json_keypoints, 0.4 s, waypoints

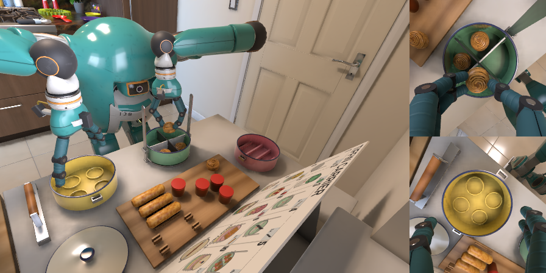R 394 -263 906, 0 0 -100, -65 76 0, 126, tips 0 -75 145, 12 74 146, -12 74 146. L 359 9 903, 15 0 -99, -73 -67 -11, 29, tips 0 24 145, 12 -23 147, -12 -22 147. Camera 862 -325 1283, -58 58 -57, 64 76 12
{"right": {"points": [394.1, -263.3, 1025.8, 441.8, -318.8, 905.9, 346.6, -208.1, 905.6], "thumb": [0.0, -74.9, 145.4], "index": [11.5, 74.2, 146.3], "middle": [-11.5, 74.0, 146.3]}, "left": {"points": [340.7, 9.0, 1022.0, 341.0, -7.2, 900.6, 376.6, 25.6, 906.1], "thumb": [0.0, 23.5, 145.2], "index": [11.5, -22.6, 146.6], "middle": [-11.5, -21.9, 146.5]}}

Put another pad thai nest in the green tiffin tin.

{"right": {"points": [394.0, -263.4, 1025.7, 441.7, -318.9, 905.8, 346.5, -208.2, 905.6], "thumb": [0.0, -74.7, 145.5], "index": [11.5, 74.1, 146.3], "middle": [-11.5, 73.9, 146.4]}, "left": {"points": [331.0, 18.5, 1003.6, 336.7, 7.3, 883.1, 361.3, 30.3, 886.9], "thumb": [0.0, 16.4, 142.6], "index": [11.5, -16.6, 145.1], "middle": [-11.5, -16.8, 145.1]}}
